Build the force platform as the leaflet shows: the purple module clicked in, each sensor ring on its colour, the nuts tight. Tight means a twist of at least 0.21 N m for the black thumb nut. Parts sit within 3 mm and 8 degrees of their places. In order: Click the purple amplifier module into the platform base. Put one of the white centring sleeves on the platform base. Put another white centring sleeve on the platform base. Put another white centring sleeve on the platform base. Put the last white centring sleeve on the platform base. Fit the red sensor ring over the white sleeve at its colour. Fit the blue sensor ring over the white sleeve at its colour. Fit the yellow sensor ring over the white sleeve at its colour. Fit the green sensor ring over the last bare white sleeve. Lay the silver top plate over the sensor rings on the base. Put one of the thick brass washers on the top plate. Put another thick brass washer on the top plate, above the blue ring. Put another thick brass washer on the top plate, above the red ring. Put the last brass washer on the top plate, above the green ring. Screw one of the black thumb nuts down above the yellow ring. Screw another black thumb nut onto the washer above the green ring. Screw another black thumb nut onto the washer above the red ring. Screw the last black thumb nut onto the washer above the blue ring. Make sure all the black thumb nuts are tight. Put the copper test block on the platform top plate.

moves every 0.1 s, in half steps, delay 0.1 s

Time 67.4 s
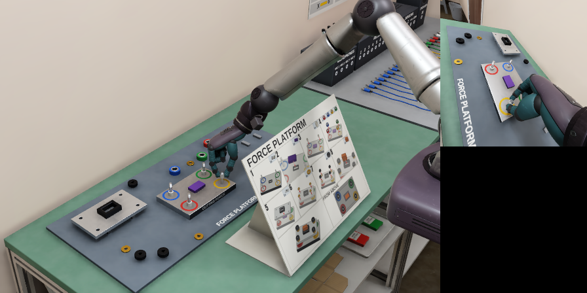C532 R502721572501598479400500496002t516535624i516557625m506545562r490543556l478541551e592609577

R502514500
R502514500
R502514500
R502514500
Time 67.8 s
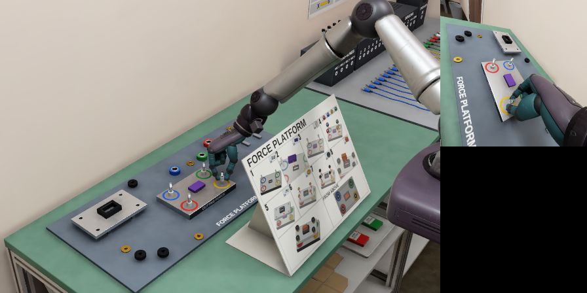C532 R502723572501598479400500496002t516535624i516557625m506545562r490543556l478541551e591611577

R502512500
R502510500
R502506500
hold
